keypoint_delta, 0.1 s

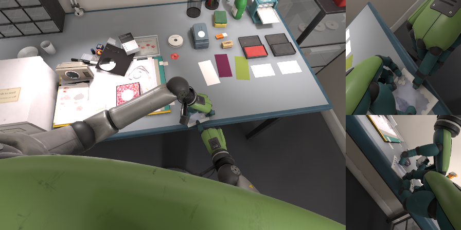R 140 702 219, 10 87 49, -39 -42 82, 0, tips 32 78 94, 29 110 121, 6 40 64, -10 38 59, -22 37 55. L 105 676 291, -8 100 1, -100 -8 -4, 42, tips 15 -8 117, 15 -87 118, 6 -44 74, -10 -41 66, -21 -39 59. Camera 681, 0 92 40, 100 0 0

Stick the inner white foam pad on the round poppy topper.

R499507501505501494505502495t500500500i502485504m500500500r500500500l501500501 L498501500496499500505500500t500500500i501501501m500501501r500500500l501500500
